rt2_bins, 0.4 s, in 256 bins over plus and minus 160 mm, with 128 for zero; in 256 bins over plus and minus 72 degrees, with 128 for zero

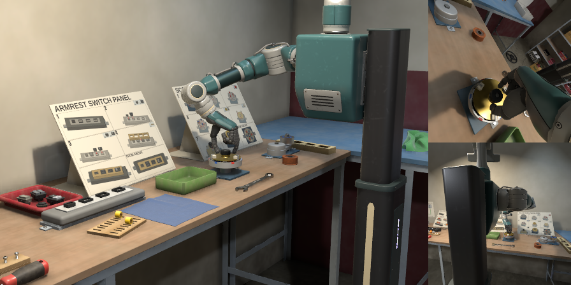R 472 -97 86, -1 -2 -100, -81 -59 1, 26, tips 15 19 124, 15 75 126, 7 44 74, -10 40 66, -21 39 59. Base. Camera -605 1492 515, 57 -80 -21, -82 -58 0

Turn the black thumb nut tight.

0 128 128 128 128 128 128 253 129 150 122 131 106 122 129 128 126 128 128 125 128 128 126 128 128 128
